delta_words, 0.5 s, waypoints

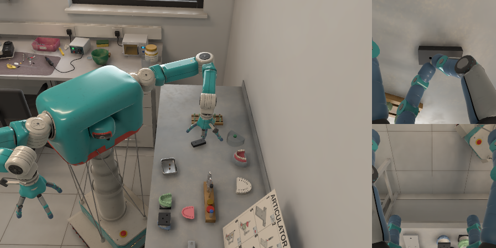R -468 945 638, 0 100 0, 70 0 71, 126, tips 0 -73 123, 72 0 123, 0 72 123, -72 0 123. L 131 1062 1117, 0 100 0, -31 0 -95, 0, tips 0 6 123, 85 0 117, 0 -7 123, -85 0 117. Base. Camera 1142, 3 66 75, 100 -4 0

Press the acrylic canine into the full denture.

R right 0r500500500 L right 132 up 6 near 57 ccw 43t500494497i504500497m500508495r501500501 B500500500
